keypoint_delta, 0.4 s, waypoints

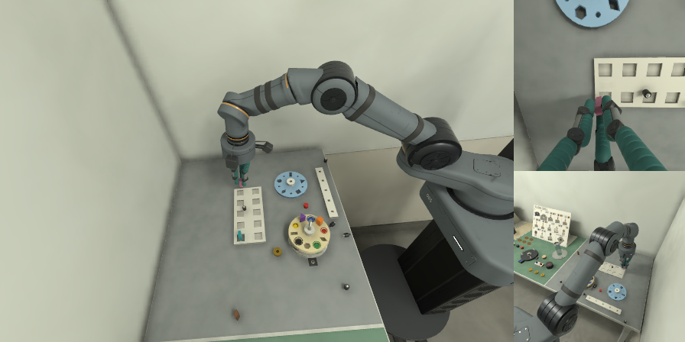R -112 642 534, -9 99 4, 70 9 -70, 14. Base. Camera 711, -7 74 67, 100 9 0

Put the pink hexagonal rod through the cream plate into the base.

R586479365512502492505499499 B500500500
